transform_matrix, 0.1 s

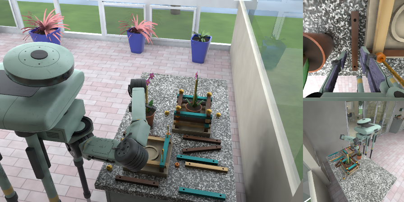R 458 187 65, 0 0 -100, -2 -100 0, 35. Base. Camera 687 -799 967, -14 80 -59, 99 17 0
matrix: 1.000 -0.025 -0.002 0.458 -0.025 -1.000 0.000 0.187 -0.002 0.000 -1.000 0.065; gripper: 0.035
base: 0.000 0.000 0.000

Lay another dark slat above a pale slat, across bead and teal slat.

matrix: 1.000 -0.022 -0.001 0.458 -0.022 -1.000 0.000 0.187 -0.001 0.000 -1.000 0.056
